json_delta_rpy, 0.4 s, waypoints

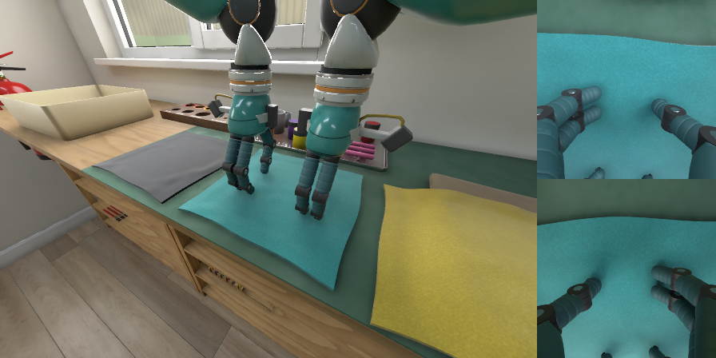R 428 58 19, 0 1 -100, -100 7 0, 51, tips 0 -35 146, 12 33 146, -12 33 146. L 438 182 19, 0 0 -100, 100 -9 0, 51, tips 0 35 145, 12 -34 146, -12 -34 147. Base. Head 25 35. Camera 187 37 211, 74 35 -57, 42 -91 0

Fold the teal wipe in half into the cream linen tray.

{"right": {"position": {"x": 0.0, "y": 0.0, "z": -2.7}, "rotation": {"roll": -0.1, "pitch": -0.1, "yaw": 0.0}, "grip": 0.25, "thumb": {"thumb_x": 0.0, "thumb_y": 7.7, "thumb_z": 0.3}, "index": {"index_x": 0.0, "index_y": -6.2, "index_z": 0.1}, "middle": {"middle_x": 0.0, "middle_y": -6.4, "middle_z": 0.2}}, "left": {"position": {"x": 0.0, "y": 0.0, "z": -1.9}, "rotation": {"roll": 0.0, "pitch": -0.1, "yaw": 0.0}, "grip": 0.25, "thumb": {"thumb_x": 0.0, "thumb_y": -7.0, "thumb_z": 0.2}, "index": {"index_x": 0.0, "index_y": 5.0, "index_z": 0.0}, "middle": {"middle_x": 0.0, "middle_y": 5.0, "middle_z": 0.0}}, "head": {"pan": -0.1, "tilt": 0.0}}
